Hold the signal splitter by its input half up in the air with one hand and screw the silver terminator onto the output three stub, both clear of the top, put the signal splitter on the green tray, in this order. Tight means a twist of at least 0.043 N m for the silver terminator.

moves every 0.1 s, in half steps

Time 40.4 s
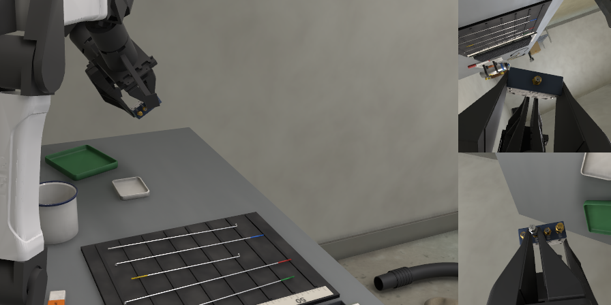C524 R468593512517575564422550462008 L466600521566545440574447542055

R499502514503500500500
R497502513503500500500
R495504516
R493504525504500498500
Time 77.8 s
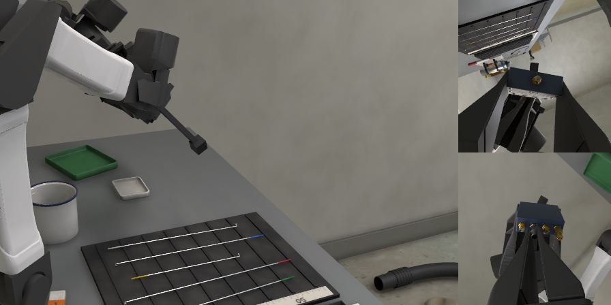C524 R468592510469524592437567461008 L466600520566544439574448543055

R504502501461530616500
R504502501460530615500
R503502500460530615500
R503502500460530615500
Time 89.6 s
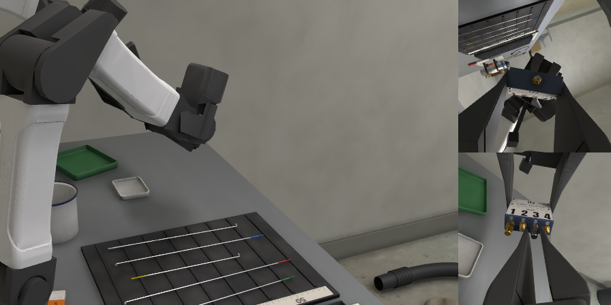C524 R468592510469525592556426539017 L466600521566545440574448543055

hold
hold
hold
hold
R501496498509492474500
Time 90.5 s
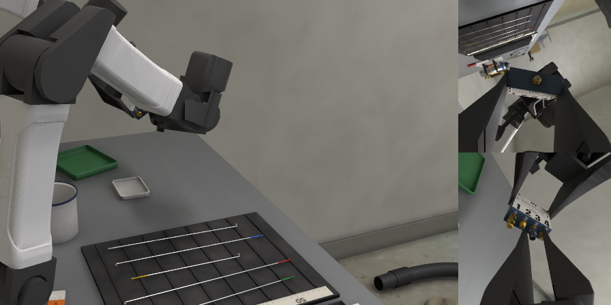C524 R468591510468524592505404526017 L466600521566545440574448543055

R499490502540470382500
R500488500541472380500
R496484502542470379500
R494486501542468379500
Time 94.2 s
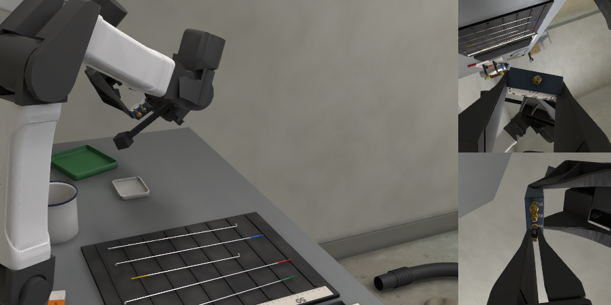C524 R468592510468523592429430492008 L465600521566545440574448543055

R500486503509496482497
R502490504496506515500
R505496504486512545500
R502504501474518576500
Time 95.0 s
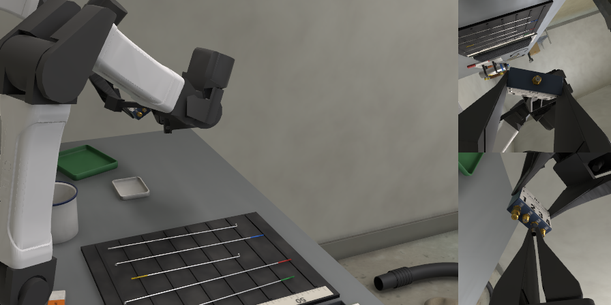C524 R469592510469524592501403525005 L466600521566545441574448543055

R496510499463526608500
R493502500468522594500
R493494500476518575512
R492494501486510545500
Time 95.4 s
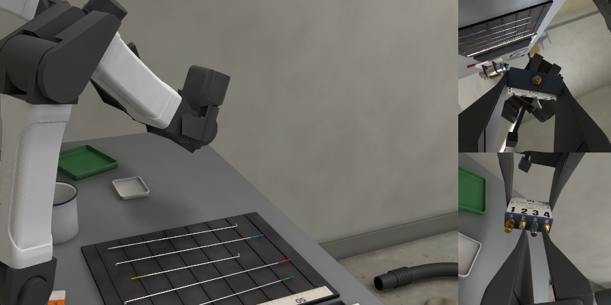C524 R468593510468524592554425538017 L466600521567545441574448543055

R493492500494504521500
R494490498501502506500
hold
hold
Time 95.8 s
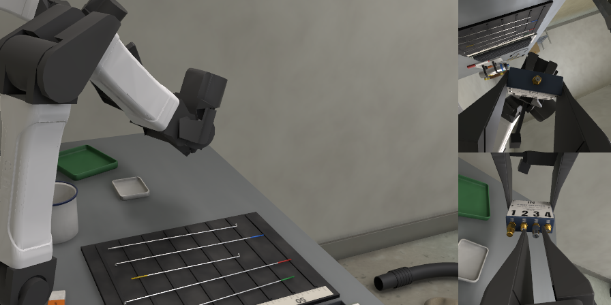C524 R468593510468524592559429539017 L466600521567545441574448543055

hold
R496490499503500500503
hold
R500490487501500498500
R507490465
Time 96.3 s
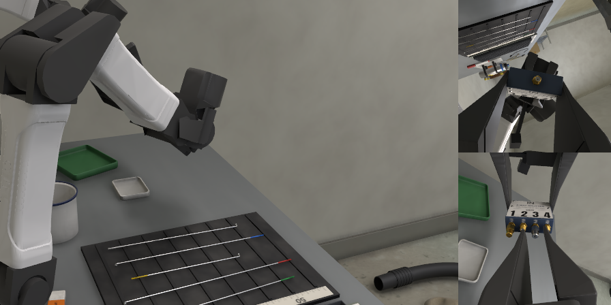C524 R468592510469523592559429538020 L466600521566545441574448543055

R509488442503496490500
R517484425509492472500
R517476422517488452500 L500488507500502493500
R514468425522484441500 L486498525500500497500
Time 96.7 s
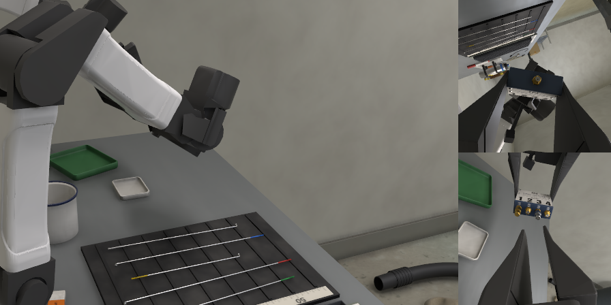C524 R471590499469524592545419537020 L466600522567545441574448543055

R510468435521484443530 L461514538497496508500
R509472449518488453500 L433530547495486519500
R507474465514492468500 L413540547494480531500
R505478481509496482500 L409540543493478535500
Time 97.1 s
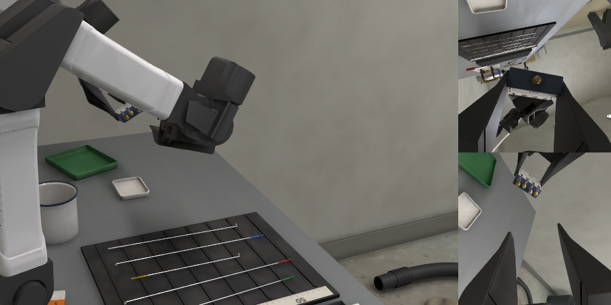C524 R473588489469524592517406530050 L455606530565553445576460551055

L408542545493478535500
L406546544492476537500
L403550544492476540500
R500484497 L404552543491476541500
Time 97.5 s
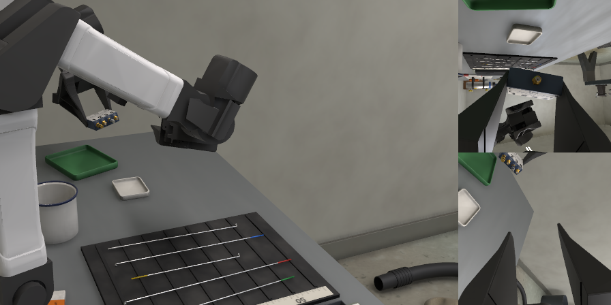C524 R473587488469524592514406530050 L437616538557567452575483564055

L416556541492480537500
L436560534495484526500
L460556522496490515500
L480550510
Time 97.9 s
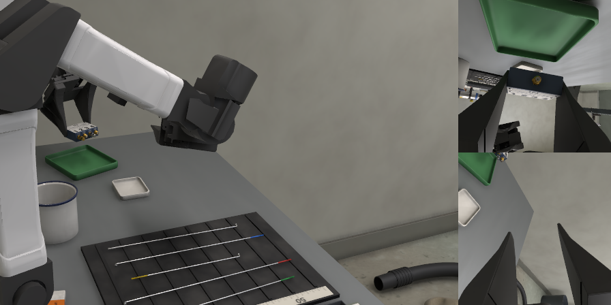C524 R473587488469524592514406530050 L424626544549575455569499573055

L494538505499498502500
hold
hold
hold
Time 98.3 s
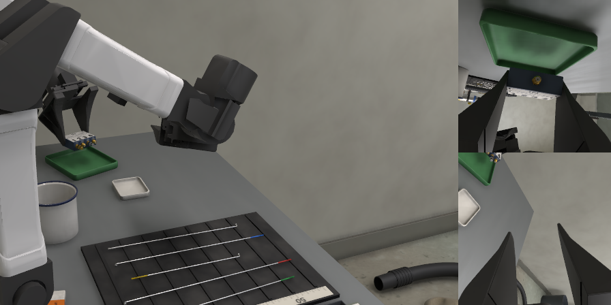C524 R473587488469524592514406530050 L423630545548575455568500573055

L501516498502502501500
L501530496502502504500
L500540493504502505500
L500540490504504505500
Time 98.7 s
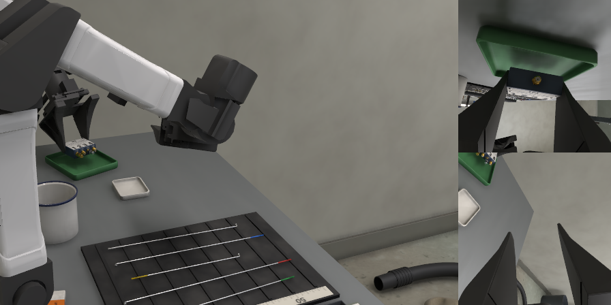C524 R473587488469524592514406530050 L423635544546577456569501573055

L500536493
L500528497
L500520497502500501500
L501514498
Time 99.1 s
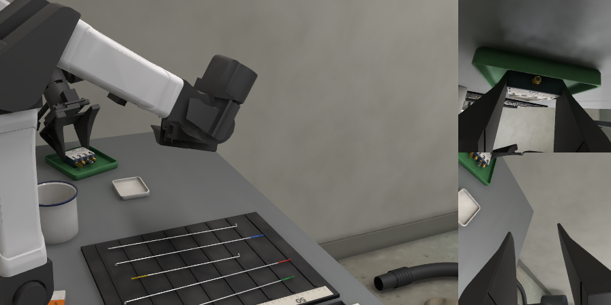C524 R473587488469524592514406530050 L423640544544578456570501572055

L501510498
hold
hold
L500508497500500500514
hold
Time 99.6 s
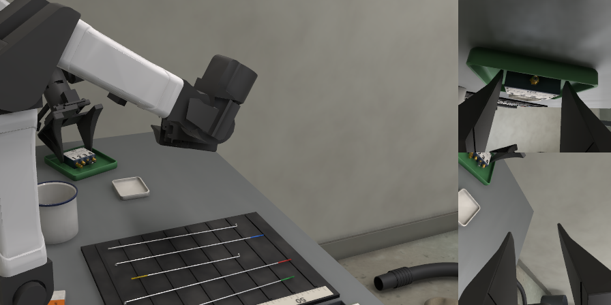C524 R473587488469524592514406530050 L423640544545578457570500572069

L497508498499500502500
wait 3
L498494499500500500500
L503470502501500498500
L504442505502502497500
L502418514
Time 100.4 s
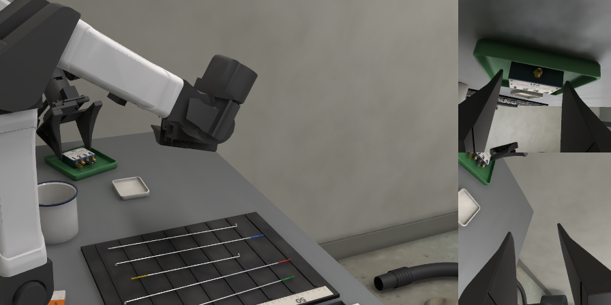C524 R473587488469524592514406530050 L423636544544578456569501572069

L490408523503500492500
L477406530
L472416529500500497507
L477434523497500500500
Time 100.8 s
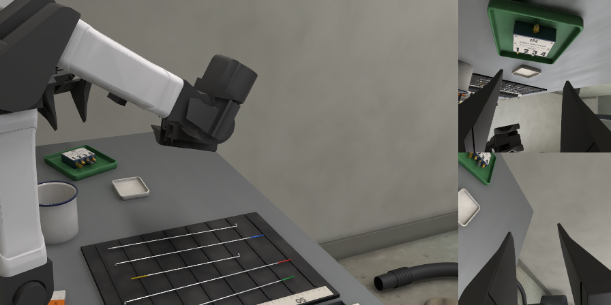C524 R473587488469524592514406530050 L419620548546578458569498572069

L485456516
L494476508
hold
hold
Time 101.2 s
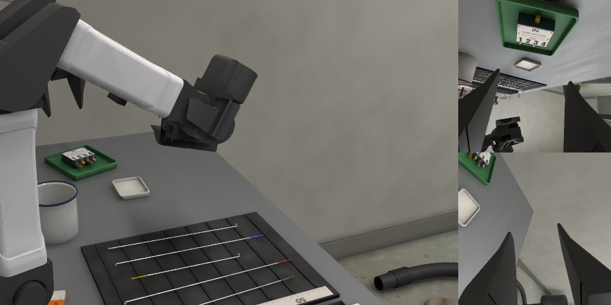C524 R473587488469524592514406530050 L417615550545578457569500572075

hold
hold
hold
hold
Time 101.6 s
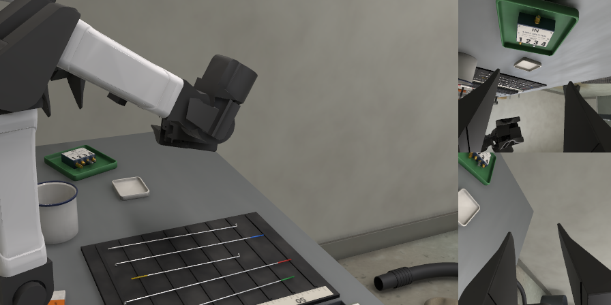C524 R473587488469524592514406530050 L417615550545578457569500572075

hold
hold
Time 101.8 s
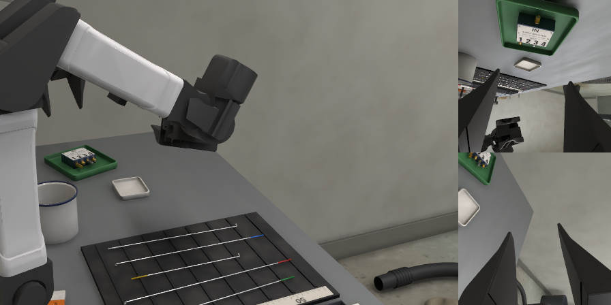C524 R473587488469524592514406530050 L417615550545578457569500572075

hold
hold
hold
L503494502
done
